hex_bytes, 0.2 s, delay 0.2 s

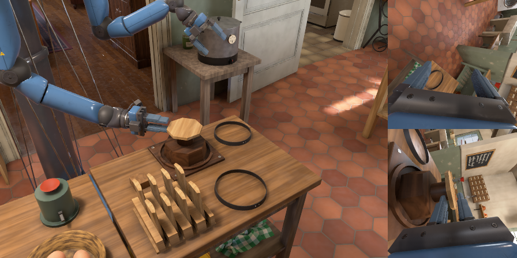R -105 621 909, 97 1 -24, 1 -100 0, 26. L 79 462 1255, 70 71 -9, 67 -70 -26, 94. Base. Camera 743, 0 58 82, 100 1 0

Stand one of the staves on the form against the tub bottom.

72496F8938006F2934B91800800800800800800000800800800
